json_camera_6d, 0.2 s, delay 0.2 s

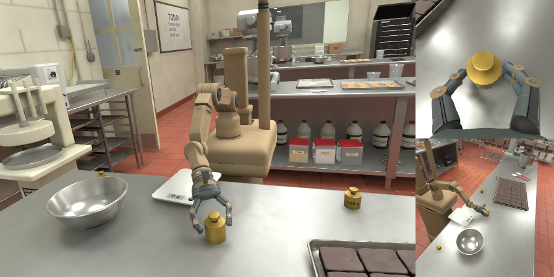R 17 215 689, 23 78 -58, -97 15 -18, 59, tips 0 -37 122, 10 37 123, -10 37 123. Camera 464, -8 -94 -33
{"arm": {"position": [0.017, 0.215, 0.689], "rotation": [0.055, -0.602, -0.797, -0.972, 0.150, -0.180], "gripper": 0.059, "thumb": [0.000, -0.037, 0.122], "index": [0.010, 0.037, 0.123], "middle": [-0.010, 0.037, 0.123]}}

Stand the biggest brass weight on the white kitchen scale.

{"arm": {"position": [0.017, 0.218, 0.689], "rotation": [0.054, -0.603, -0.796, -0.973, 0.148, -0.179], "gripper": 0.046, "thumb": [0.000, -0.029, 0.122], "index": [0.010, 0.032, 0.123], "middle": [-0.010, 0.032, 0.123]}}
